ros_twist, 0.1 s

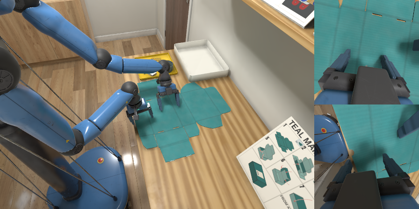R 416 8 41, 18 0 -98, 98 1 18, 94. L 587 64 20, 1 -50 -87, -100 -1 0, 94. Base. Camera 323 -628 867, 18 64 -75, 96 -28 -2

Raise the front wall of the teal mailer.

right_twist: {linear: {x: 0.030, y: 0.004, z: -0.027}, angular: {x: -0.02, y: -0.07, z: 0.00}}
right_gripper: {position: 0.094}
left_twist: {linear: {x: 0.000, y: 0.000, z: 0.000}, angular: {x: 0.00, y: 0.00, z: 0.00}}
left_gripper: {position: 0.094}
cmd_vel: {linear: {x: 0.000, y: 0.000}, angular: {z: 0.00}}
